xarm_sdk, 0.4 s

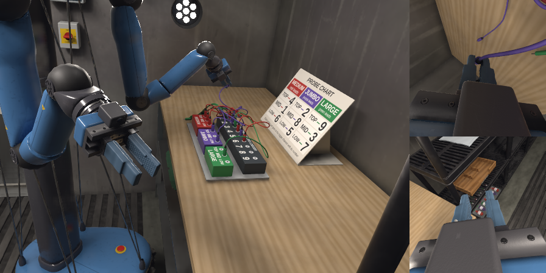R 524 -353 309, 89 -28 -37, -30 -95 0, 27. L 343 594 183, 25 68 -69, -72 -35 -60, 10. Base. Camera 753 -704 581, -32 84 -44, 91 40 10
right.set_servo_cartesian([523.6, -352.8, 308.6, 179.3, -68.5, -16.7])
right.set_gripper_position(245)
left.set_servo_cartesian([342.9, 593.9, 183.1, -139.1, 23.4, -44.7])
left.set_gripper_position(95)
base.move(0.0, 0.0, 0.0)

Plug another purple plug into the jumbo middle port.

right.set_servo_cartesian([523.8, -352.8, 308.5, 179.4, -68.5, -16.7])
left.set_servo_cartesian([352.7, 521.7, 212.9, -136.7, -1.2, -28.0])
left.set_gripper_position(0)
base.move(0.1, -0.1, 0.0)
